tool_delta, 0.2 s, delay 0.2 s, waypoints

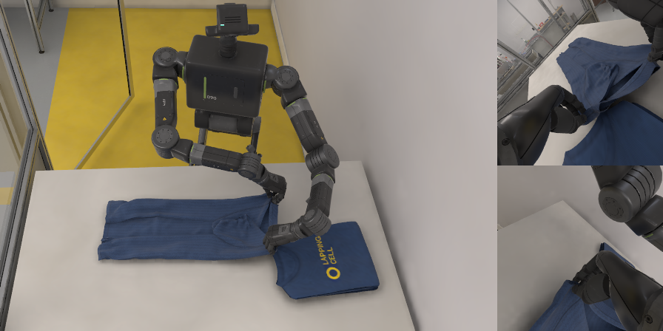R 211 1573 1206, 1 100 0, 99 -1 13, 0, tips 15 35 124, 21 50 125, 3 48 126, -13 47 122, -28 49 109. L 213 1575 991, -4 100 1, 99 4 -12, 0, tips 16 -45 123, 22 -58 126, 4 -55 124, -13 -51 122, -28 -54 109. Base. Camera 2465, 6 76 65, 100 -8 0

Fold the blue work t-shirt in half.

R500498499t504535484i497480490m502490495r500500500l500500500 L500498500t503471484i498519492m501507497r500500500l500500500 B500500500
